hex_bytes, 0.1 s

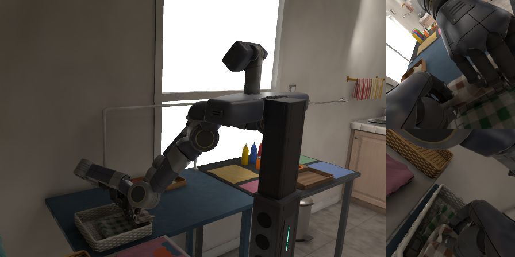R -218 628 1153, -12 99 -8, -79 -14 -59, 0, tips 16 43 122, 21 59 125, 4 58 125, -13 53 122, -28 55 109. L -291 630 1248, 13 99 11, -79 17 -60, 0, tips 16 -44 122, 21 -59 125, 4 -60 124, -12 -55 122, -28 -57 109. Base. Camera 706, 1 22 98, 100 -4 0

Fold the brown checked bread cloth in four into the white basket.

800832817800800800FFF8008008008008008008008008008008008008008008007FD83C8018237FB800FFF800800800800800800800800800800800800800800800800800800
